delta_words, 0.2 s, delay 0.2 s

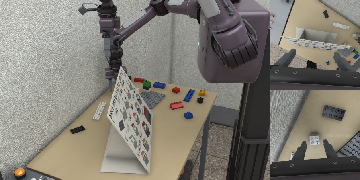R -112 851 1557, 0 100 0, 98 0 19, 49. L -104 456 1160, 0 100 0, 1 0 100, 110. Base. Camera 902, -1 48 87, 100 1 0

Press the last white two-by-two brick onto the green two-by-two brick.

R down 20 tipaway 0 L right 0 tipaway 0 B500500500
